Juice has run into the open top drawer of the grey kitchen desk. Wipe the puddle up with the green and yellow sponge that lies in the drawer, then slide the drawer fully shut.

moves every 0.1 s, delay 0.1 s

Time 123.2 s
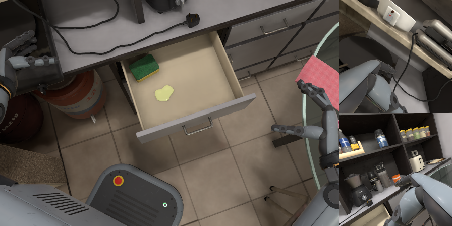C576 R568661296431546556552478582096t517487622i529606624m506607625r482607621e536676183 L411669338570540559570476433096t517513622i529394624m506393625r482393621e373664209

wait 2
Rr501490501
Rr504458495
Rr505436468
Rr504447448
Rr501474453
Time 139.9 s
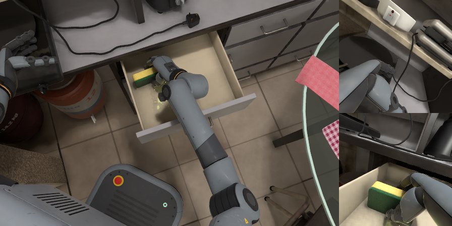C576 R479731345455589504465478591026t517522624i525564625m506564624r487540566e534669239 L411669338570540559570476433096t517513622i529394624m506393625r482393621e373664209

Rm500494498r500500497
Ri499494499m500495499r500500497
Rt500507498r500500497
Rt500505499i500496500m500497500r500500497
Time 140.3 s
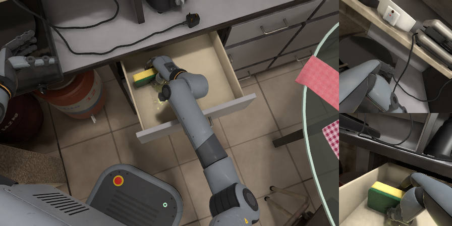C576 R479731345455589504465478591018t517525624i525559624m506559624r487540562e534669239 L411669338570540559570476433096t517513622i529394624m506393625r482393621e373664209

hold
Rt500504500r500501499
Rr500501501
Ri500497499r500501502
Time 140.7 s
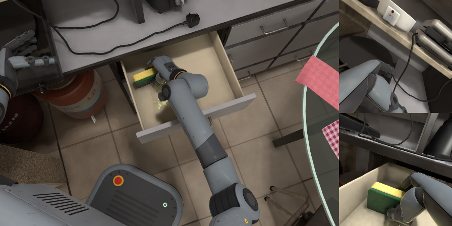C576 R479731345455589504465478591019t516523624i525559625m506559624r487541560e534669239 L411669338570540559570476433096t517513622i529394624m506393625r482393621e373664209

Rm500497500
Rt501505499r500500502
Rr500499502
Rr500499502
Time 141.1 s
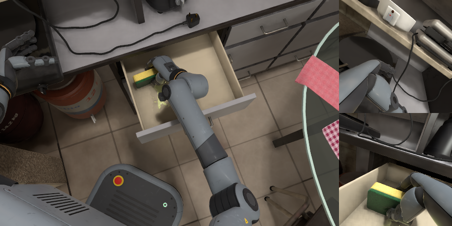C576 R479731345455589504465478591020t516523624i525559625m506559625r487541562e534669239 L411669338570540559570476433096t517513622i529394624m506393625r482393621e373664209

Rr500499502
hold
hold
Rr500500501
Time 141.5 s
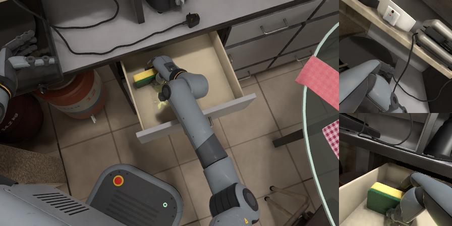C576 R479731345455589504465478591020t517523624i525559625m506559625r487540564e534669239 L411669338570540559570476433096t517513622i529394624m506393625r482393621e373664209

hold
hold
R501498496499500499500
R503495491496500497500
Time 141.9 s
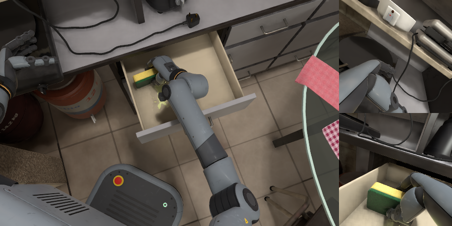C576 R479731344455589504465479591020t517522624i525559625m506559625r487540565e534669238 L411669338570540559570476433096t517513622i529394624m506393625r482393621e373664209

R504495488493499496500
R505497486491498496500
R505498485489498496500
R505499485489498496500
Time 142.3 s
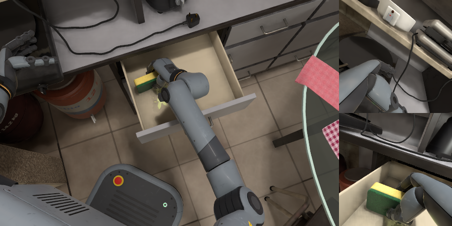C576 R481729338461592493463491592020t517522624i525559625m506559625r487540565e537668237 L411669338570540559570476433096t517513622i529394624m506393625r482393621e373664209

R503501488491498496500
R503503492493498497500
R502504495496498498500
R501504497497499499500
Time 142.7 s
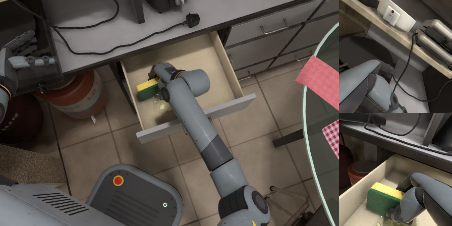C576 R483730333466592481460504592020t517522624i525559625m506559625r487540565e539667238 L411669338570540559570476433096t517513622i529394624m506393625r482393621e373664209

R501503498
R500501499
hold
hold
